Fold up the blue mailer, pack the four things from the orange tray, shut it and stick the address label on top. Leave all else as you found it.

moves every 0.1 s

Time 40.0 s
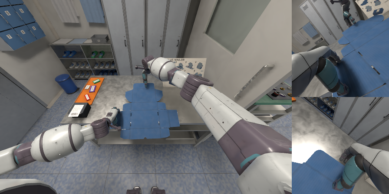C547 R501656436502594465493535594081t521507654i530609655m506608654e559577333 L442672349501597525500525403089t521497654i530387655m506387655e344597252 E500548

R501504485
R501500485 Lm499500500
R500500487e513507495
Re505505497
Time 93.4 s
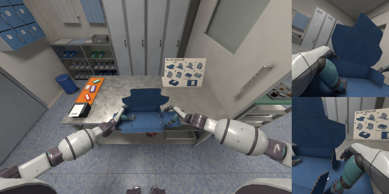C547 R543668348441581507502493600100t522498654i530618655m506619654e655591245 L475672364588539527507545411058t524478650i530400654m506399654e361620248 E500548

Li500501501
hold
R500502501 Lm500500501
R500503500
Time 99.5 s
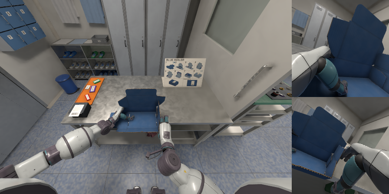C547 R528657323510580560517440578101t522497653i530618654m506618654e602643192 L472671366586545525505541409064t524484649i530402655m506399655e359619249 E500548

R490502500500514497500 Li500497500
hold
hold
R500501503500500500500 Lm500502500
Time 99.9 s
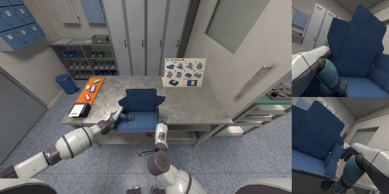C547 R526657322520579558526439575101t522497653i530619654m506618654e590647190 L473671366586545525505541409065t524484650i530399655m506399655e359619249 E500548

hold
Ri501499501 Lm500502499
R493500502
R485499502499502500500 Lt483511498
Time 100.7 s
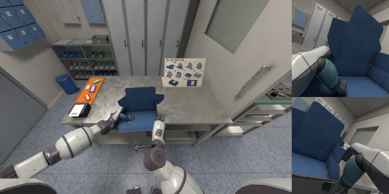C547 R522655327519580557528440575100t522497653i525616655m506618654e584651195 L472671366586544525506541409063t524482649i530399655m506400654e359619250 E500548

R494501526495494499500i507502500e503504526 Lm500501501
R491501524495493498500i508501500e503503525 Li500501499
R489502521494492498500i510500500e504503525
R486503521493492497500i512499501e503503527 L506521495
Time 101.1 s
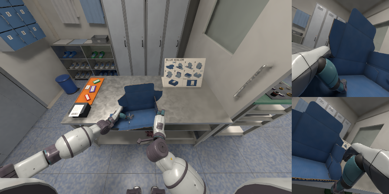C547 R522654335513582556526442577101t522497653i522619654m505619654e585651203 L471671367586544526506541409060t523479649i530399654m506399655e358618250 E500548

R483503520493491496500i513499501e502503529
R479503518492490496500i515498501 Lt483516499
R480505513i516496502 Li502504501
R481505509494492494500i518495502 Li502506501
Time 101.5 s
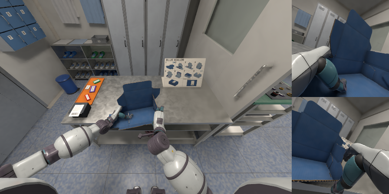C547 R521653340509584554525446580103t522497653i521621652m505620654e585652208 L469671368586543526508539408060t523478649i527395653m506399655e357617250 E500548

R483506506i519494503 Li503507501
Ri520492503 Li503509501
Ri521491503 Li503510501
R489506506495490493500i522490503 Li504511501
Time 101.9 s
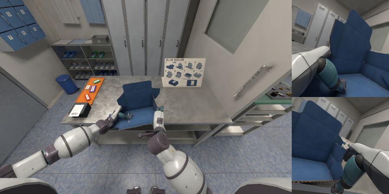C547 R521653340508584554526446580103t522497653i521621653m505619654e585652208 L469671368586543526508539408060t523478650i527395654m506399655e357617250 E500548

R497506507495488493500i523490503 Lt484517498
R505506507495487493500i523490503 Li504512501
R508507507496487494500i520492502 Li504513501
R510507507496487494500i515496500e542483515 Li504513501
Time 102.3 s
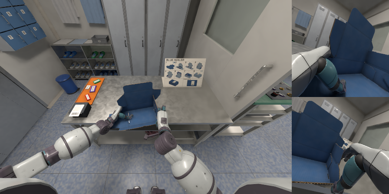C547 R526654341502584555518446582098t522497653i536612656m506619654e597648207 L470671367586544527508540409061t520480649i529397655m506400655e358618249 E500548

R513505507497489495500i511499499e542482515
R510502507497492496500i507502499 Lt489514499i502512500m499500499
Ri503505499
Rt500502500i499506499 Lt490513499
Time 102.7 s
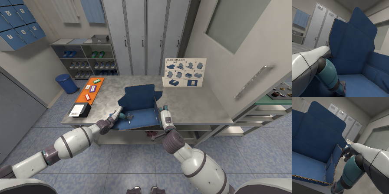C547 R530654341500585553508447584098t521497653i545611656m506618654e608643209 L471671366586545525506540409062t519483649i532401655m505399654e358618249 E500548

Rt500502500i497507499 Li500509499
R500501502i496506499 Li500508499
Ri495505500 Lt491512499i499508499
R501502502i492502500 Lt491512500
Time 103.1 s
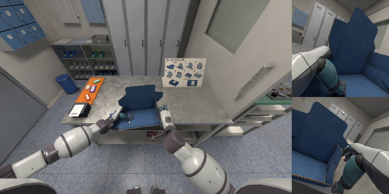C547 R530654341500585553507447585100t521498653i540619654m506618654e609642210 L471671366586546524504540408063t519483649i532401655m505399654e358617250 E500548

R500502502500500500500i492500500 Lt494498502i501487500m500483500
Ri492499500 Li502480499m500481501
Li502480498m500480500
Rt501501500 Li502481497m500481498
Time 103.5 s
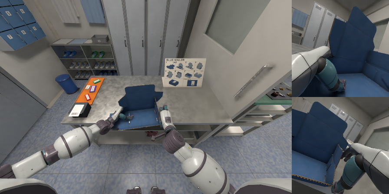C547 R530654341500585553507447585100t521498653i530619655m506618654e609643210 L472671365585546524504541409075t521477650i532382654m505380655e358617249 E500548

Li502490498m500488497
Li501500501m499499498
Li500508503m499507499
hold
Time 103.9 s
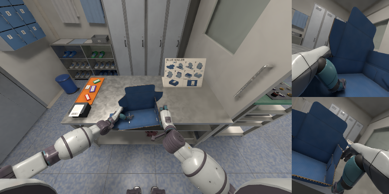C547 R530654341500585553507447585100t521498653i530619655m506618654e609643210 L472671366585546525505542409082t522477650i534376654m505372652e359618249 E500548

Rt502500500
Li498510502
Li497514502
Li498515501
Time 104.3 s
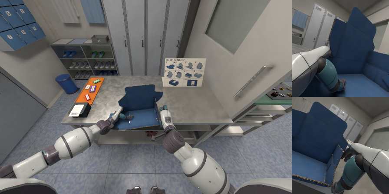C547 R530654341500585553507447585100t521498653i530619655m506618654e609642210 L472671366585545525505542409078t521477651i531383656m505375652e359618249 E500548

Li499513501
Li501506500
Li503498501
Rt502500501 L507515499499502498500
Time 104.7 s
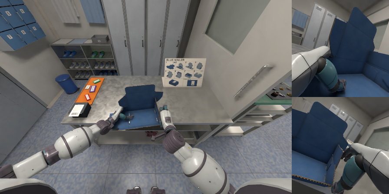C547 R530654341500585553507447585101t521498653i530619655m506618654e609642210 L472671366585546525504542409076t522478651i532387656m505375652e359618249 E500548

L505509502499505504500
L505506504498507506500
Rt502500500 L506505503498508506500i500496499
Rt500503500i500498500m500499500 L506504502499509505500i499492498m500500499
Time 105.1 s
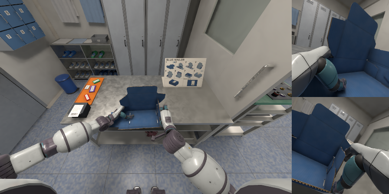C547 R530653341500585553507447585101t522497653i530619655m506618654e609642209 L473672365583554515492539408076t523476651i533384656m504376652e355611256 E500548

Rt500508501i500495501m500497500 L504505500499509503500i498490497
Rt500512501i500492501m500496500 L501505499499506503500i499493497
Rt500508501i500495501 L500505499500503503500i500498499
Rt500501500i500499500m500500501 Li501505501
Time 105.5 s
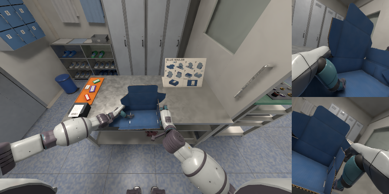C547 R530654341500585553507447585086t521507654i529612656m506615654e609642209 L474672366583554509486538409079t521475651i531376653m505375651e353603265 E500548

Rt500496499i500503499m500502500 Li502511503
Rt500495499 Li503509503
Ri500503500 Li503509503
Rt500497500 Li502508503
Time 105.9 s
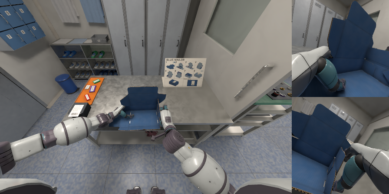C547 R530654341500585553507447585094t521502654i529616655m506617654e609643209 L473671366583555509485538409075t521476651i535385656m505375651e353603266 E500548

Rm500501500 Li500505502
Rt501498500i500501500 Li497501500
hold
Rt501499500 Lt493514500i497491497
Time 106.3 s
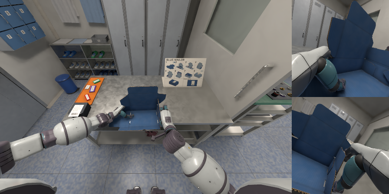C547 R530654341500585553507447585097t521500654i529617655m506618655e609642209 L473671366583555509485538409074t521476651i532387657m505375651e353602266 E500548

Lt492519501i498491497
Rt500499500 Lt491520501i498492497
Lt491522501i501499499
Rt500499500 Lt491523500i502503501
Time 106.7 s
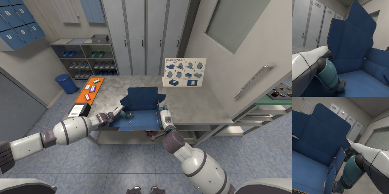C547 R530654341500585553507447585098t521499654i529617655m506618655e609642209 L473671366583555509485538409082t521479652i531379654m505375651e353602267 E500548

Lt490524500
Rt501500500 Lt489523499i501503501
Rt501502500i500499500 Lt488520499
Rt501503500m500499500 Lt488517498
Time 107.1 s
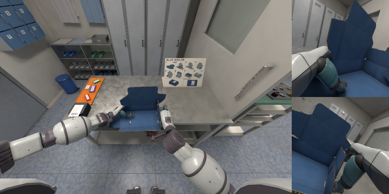C547 R530654341500585553507447585097t521500654i529617655m506618655e609642209 L473671366583555509485538409083t522482653i532382655m505375651e353602267 E500548

Rt500502500 Lt488514498
Rt501500500 Lt488510498
Rt500499500m500501500 Lt488508498
Rt500498500i500501500 Lt488506498
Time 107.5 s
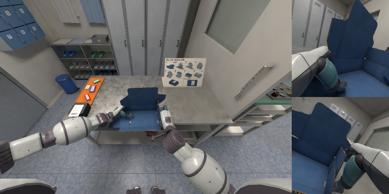C547 R530654341500585553507447585096t521501654i529616655m506617655e609642209 L473671366583555509485537408081t522480652i533382655m505375651e353602267 E500548

L501508499501500501500t487507498
Lt486508498
L500507500t485511499
R501502499 Lt484515499
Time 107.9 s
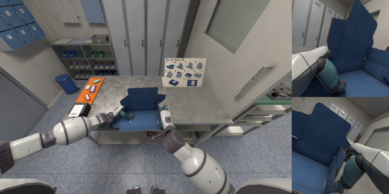C547 R530654341500585553507447585098t521499653i529617655m506618654e609643209 L474671366583555508485537408081t522481651i533382655m505375651e353602267 E500548

R506505493502496500500 L499510500500500501500t484518499
R510507485504492500500 L499512500498500501500t483520499
R509508476505494500500t500498500i501501500 L500513499498500502500t483520499
R504506473505498500500e507489464 L500513498498500502500t483518498
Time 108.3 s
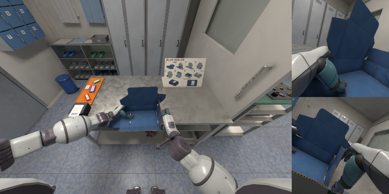C547 R533657333496582557500443582099t521498653i530618655m506618654e616637201 L473671367583555506485533407082t522482653i533382655m505375651e352600269 E500548

R498505475505504499500i501501499e487500463 Lt484516498
R494503480504509499500e469511465 Lt484515498
R491503488503514498500e452520472 Lt485511498
R489502495501517498500e443525481 Lt486509498
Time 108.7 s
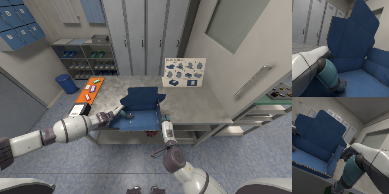C547 R531658326506578562511438578101t521497653i530619654m506618654e605640188 L473672367583556505484532407080t523479652i533382655m505375651e353600270 E500548

R488500499501517498500 Lt485510499
R488501500500516498500
R488500503500510499500 Lt483512499
R490499505i500499501 Lt482514499
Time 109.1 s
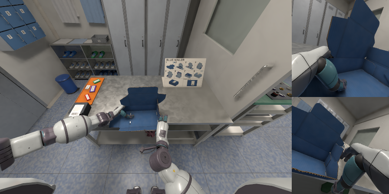C547 R527658326518578560524437574101t521497653i530618654m506618654e584648185 L473672367583556506485532407080t523479652i533382655m505375651e353600269 E500548

R495500505 Lt481516498
Lt480518498
Lt480518498
Lt479519498
hold
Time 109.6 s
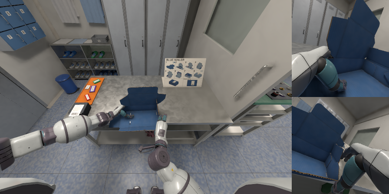C547 R526657327519578560524437574100t521497653i530618655m506618654e581649185 L473672367583555506485532407081t522480652i533382655m505375651e353600269 E500548

hold
Lt478518497
R499500502 Lt479517496
Lt479516496
Lt479515496
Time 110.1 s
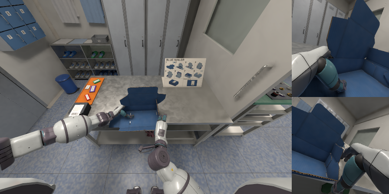C547 R526657327519578560524437574100t521497653i530618655m506618654e581649186 L473672367583555505485532406081t521480652i533382655m505375651e353600270 E500548

Lt480513497
Lt483509498
Ri500500499 Lt485507498
R498501502 Lt486505498
